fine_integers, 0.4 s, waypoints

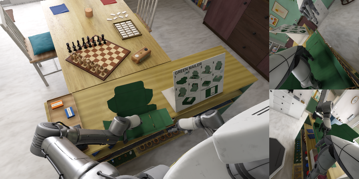R 294 -211 812, 2 3 -100, 55 84 4, 74, tips 9 -10 133, 17 112 134, 7 47 81, -11 43 72. L 465 9 767, 28 -1 -96, -3 100 -2, 51, tips 11 -4 134, 15 -96 135, 7 -47 79, -11 -43 70. Base. Camera 90 241 1779, 50 -29 -82, -43 -90 6
29418,-21146,81189,8897,29973,537,7380,875,-1012,13297,1681,11233,13417,650,4744,8066,-1073,4328,7151,46532,942,76720,-508,28602,-155,5141,1094,-385,13387,1546,-9599,13506,676,-4692,7878,-1067,-4331,7042,0,0,0

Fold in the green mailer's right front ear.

32521,-20720,78466,8732,30229,-469,7330,932,-1034,13338,1762,11185,13497,649,4744,8058,-1049,4306,7194,46626,1168,75705,-567,28665,-236,4948,1098,-574,13429,1642,-9504,13581,678,-4695,7821,-1066,-4331,7055,2,4,2
